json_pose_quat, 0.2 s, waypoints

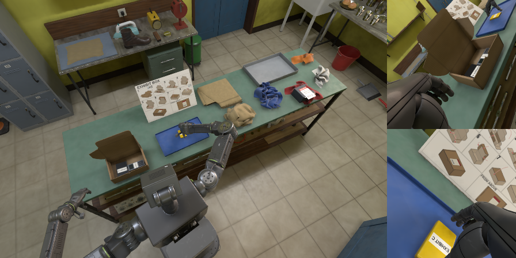R 553 -352 860, 0 0 -100, 98 -21 0, 81, tips 12 -8 104, 18 87 105, 3 87 105, -11 87 102, -23 86 87. L 400 349 1023, 7 -5 -100, -80 60 -9, 61, tips 12 -3 104, 18 -77 105, 3 -76 105, -10 -77 102, -23 -79 90. Base. Camera -162 18 2177, 44 -29 -85, -57 -82 -1
{"right": {"position": [0.553, -0.352, 0.860], "rotation": [0.001, 0.778, 0.628, 0.000], "gripper": 0.081, "thumb": [0.012, -0.008, 0.104], "index": [0.018, 0.087, 0.105], "middle": [0.003, 0.087, 0.105], "ring": [-0.011, 0.087, 0.102], "little": [-0.023, 0.086, 0.087]}, "left": {"position": [0.400, 0.349, 1.023], "rotation": [0.020, -0.448, 0.893, -0.039], "gripper": 0.061, "thumb": [0.012, -0.003, 0.104], "index": [0.018, -0.077, 0.105], "middle": [0.003, -0.076, 0.105], "ring": [-0.010, -0.077, 0.102], "little": [-0.023, -0.079, 0.090]}, "base": [0.000, 0.000, 0.000]}

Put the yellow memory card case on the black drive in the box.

{"right": {"position": [0.553, -0.351, 0.836], "rotation": [0.002, 0.775, 0.632, 0.002], "gripper": 0.063, "thumb": [0.012, 0.003, 0.105], "index": [0.018, 0.076, 0.105], "middle": [0.003, 0.075, 0.105], "ring": [-0.011, 0.075, 0.102], "little": [-0.023, 0.076, 0.091]}, "left": {"position": [0.399, 0.349, 1.023], "thumb": [0.013, -0.002, 0.104], "middle": [0.003, -0.077, 0.105], "little": [-0.023, -0.079, 0.091]}, "base": [0.000, 0.000, 0.001]}
